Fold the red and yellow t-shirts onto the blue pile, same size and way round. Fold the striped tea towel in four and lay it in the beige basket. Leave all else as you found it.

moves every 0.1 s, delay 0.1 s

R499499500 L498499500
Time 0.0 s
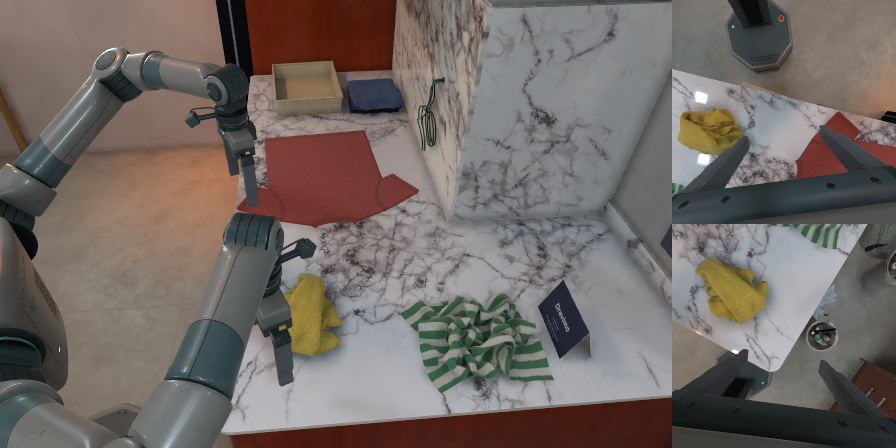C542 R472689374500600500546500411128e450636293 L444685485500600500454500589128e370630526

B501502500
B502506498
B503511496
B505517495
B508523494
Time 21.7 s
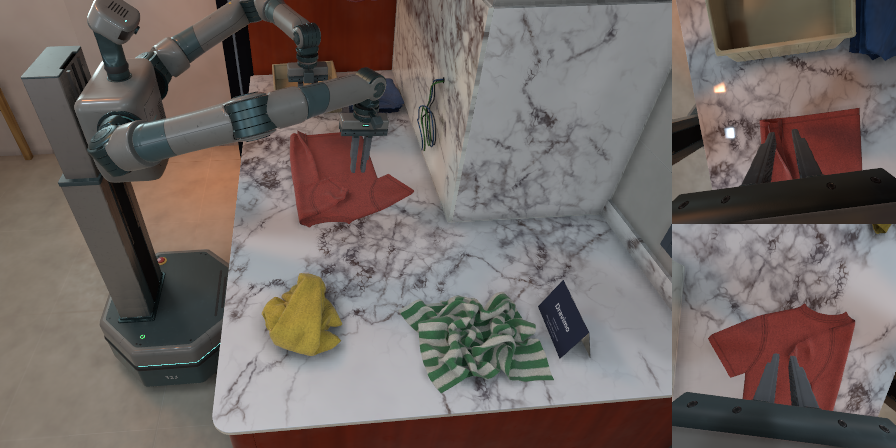C542 R515715547491600498402491484018e450643499 L471716632503600501599497516029e422644702

R499499500 L477509498503500478500
L479510498503500478500e487493512
L483511498503501478500e492495506
L486512498503501479500e497498502
L491513498503500481500
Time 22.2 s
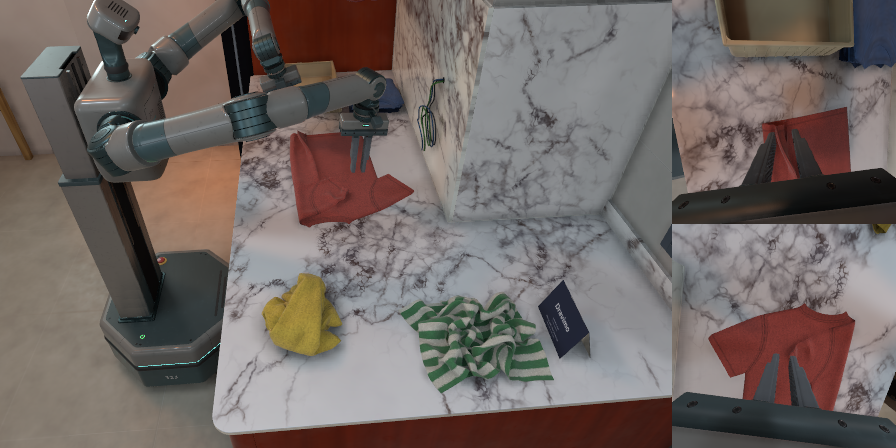C542 R515715547491600498402491484018e450643499 L463721631536593506592463515029e417641707

L495515499502500483500
L498519499502500486500
L500522499501500490500
L502522499501500493500
L503519500501500494500
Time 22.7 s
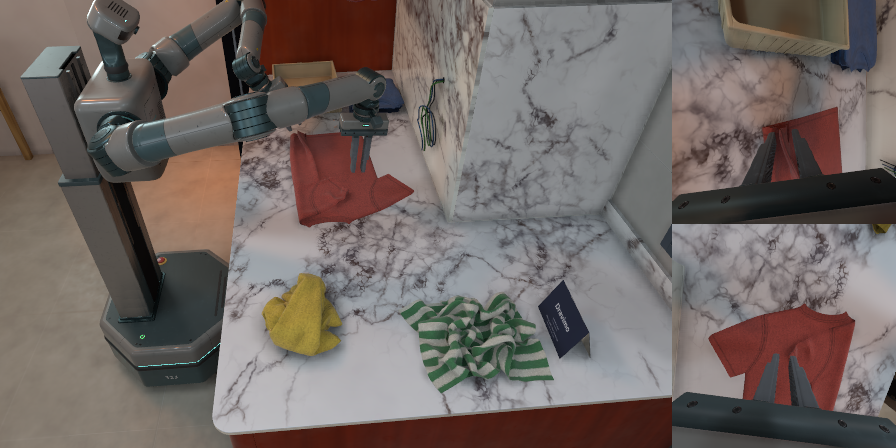C542 R515715547491600498402491484018e450643499 L463729631554584509583446514029e421646705

L506514501
L508509501
L510504502
L509502501
hold
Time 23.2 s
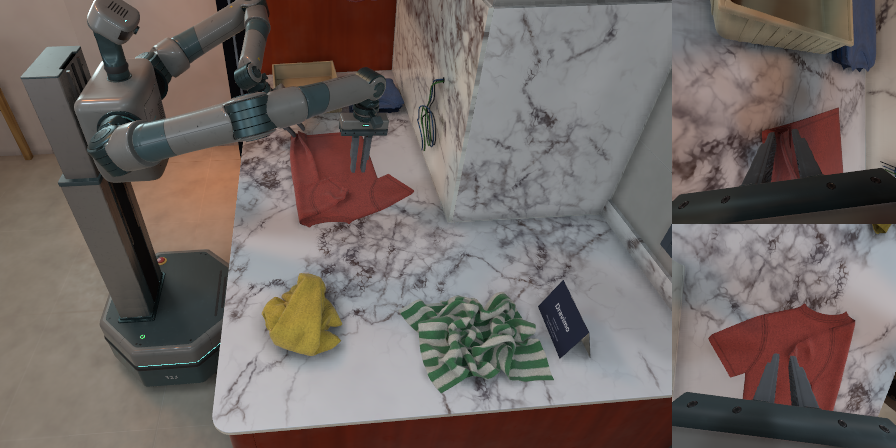C542 R515715547491600498402491484018e450643499 L467734632556582509581443513029e423650705

hold
L500499500
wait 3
L499499500500500500470
hold
hold
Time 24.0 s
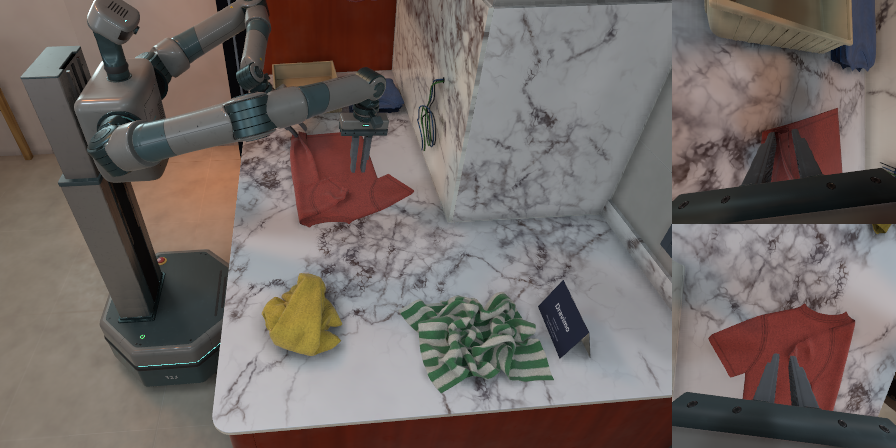C542 R515715547491600498402491484018e450643499 L467734632556582509581443513004e423650705

hold
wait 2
L496495500500500503500
L492490499499500507500e494489502
L488484498498500513500e489481505
L485481498497500518500
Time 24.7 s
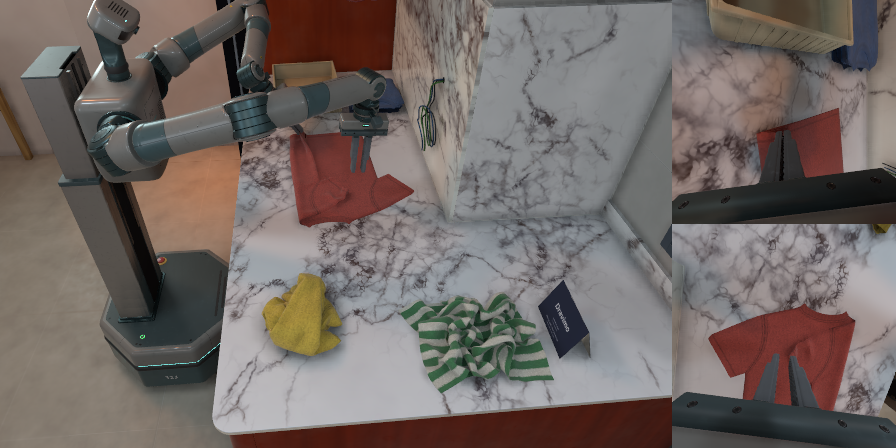C542 R515715547491600498402491484018e450643499 L466732632552585509584447513002e421647706

L483482497497500521500
L483485497496500523500
L484487496496500523500
L485489496496500523500
L487492497496500523500
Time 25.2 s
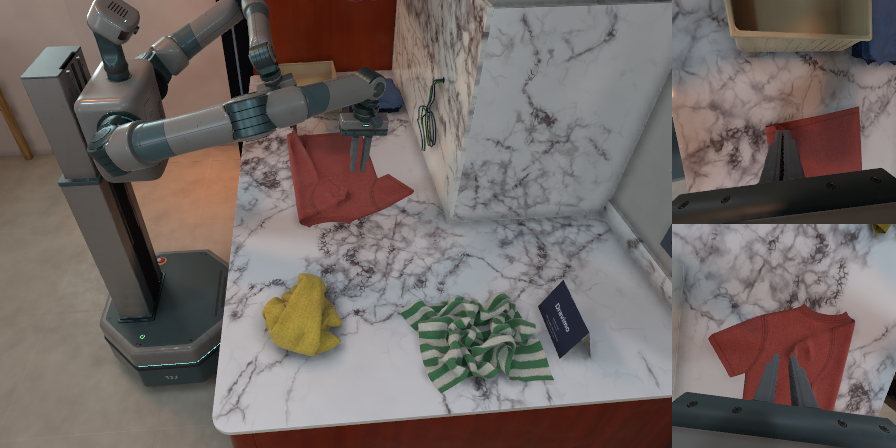C542 R515715547491600498402491484018e450643499 L460725631523597504596476516002e418642707

L490495498496500524500
L495498499496500524500
L500501500496500523500e516514488
L504504501497500523500
L507506501497500523500
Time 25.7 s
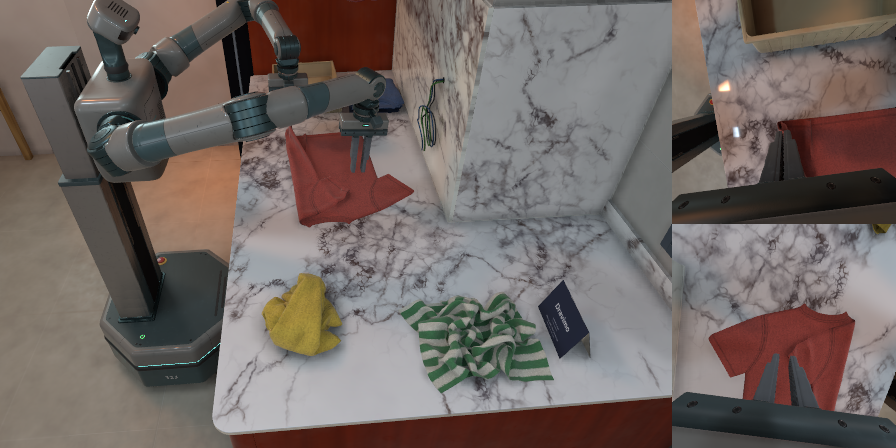C542 R515715547491600498402491484018e450643499 L457724630488599498598512516002e423647704

L509508501497500523500
L510510502497500523500
L511511502496500523500
L511512502497500522500
L511515501497500522500
